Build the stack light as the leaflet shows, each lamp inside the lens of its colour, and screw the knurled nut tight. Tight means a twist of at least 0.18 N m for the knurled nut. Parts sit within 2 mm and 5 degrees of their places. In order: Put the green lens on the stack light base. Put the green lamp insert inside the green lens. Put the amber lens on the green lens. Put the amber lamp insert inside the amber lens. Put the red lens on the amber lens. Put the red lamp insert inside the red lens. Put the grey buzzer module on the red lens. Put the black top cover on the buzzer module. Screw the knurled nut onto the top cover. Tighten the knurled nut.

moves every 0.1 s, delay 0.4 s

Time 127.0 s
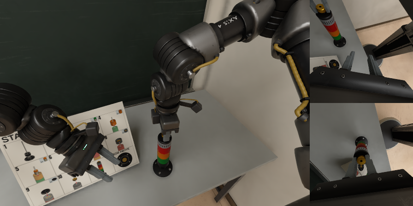C541 R508605328500600500500500400024e563509337 L471606297563577486479500402040e371559281 E483541

R500500499500555500500
R500500499500556500500e501501501
R500500499500556500500
R500500499500556500500
R500500499500555501500e501502501
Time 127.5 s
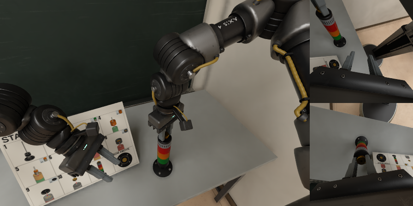C541 R508605328500600500416500445024e563510338 L471606297563577486479500402040e371559281 E483541

R500500499500555501500
R500500499500555500500
R500500499500555500500e501502501
R500500499500556500500
R500500499500556500500
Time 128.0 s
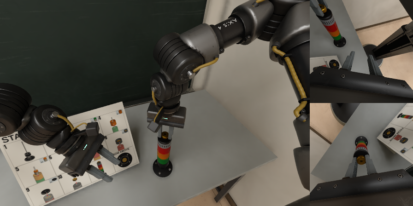C541 R508605328500600500408500540024e564511339 L471606297563577486479500402040e371559281 E483541

R500500499500556500500e501501501
R500500499500555500500
R500500499500556501500
R500500499500556501500e501501500
R500500500500552500500
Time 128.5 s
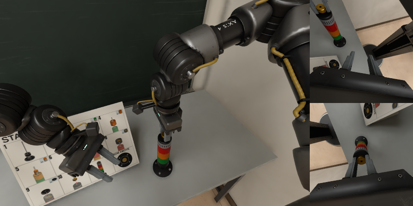C541 R508605328500600500483500599024e564512339 L471606297563577486479500402040e371559281 E483541

R500500499500534500500
hold
hold
hold
R500500500500500500510
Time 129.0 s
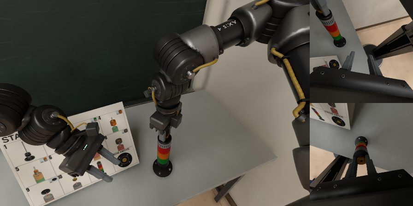C541 R508605328500600500565500576024e564513340 L471606297563577486479500402040e371559282 E483541

hold
hold
hold
R500500500500496500500
R500500500500478500500
R500500499500458500500
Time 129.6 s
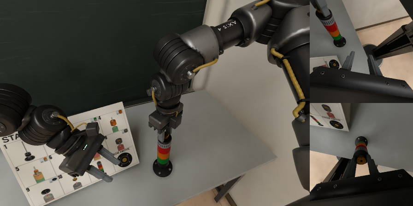C541 R508605328500600500566500575034e564513340 L471606297563577486479500402040e371559282 E483541

R500500499500447500500e500498499
R500499500500445500500
R500499500500444500500e498495497
R500500500500445500500
R500500500500445500500
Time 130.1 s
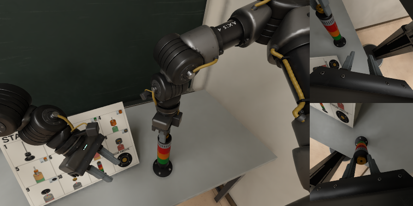C541 R508606328500600500523500597034e564513340 L471606297563577486479500402040e371559282 E483541

R500500500500445500500
R500500500500444500500e499496498
R500500500500444500500
R500499500501445500500
R500499500500444500500
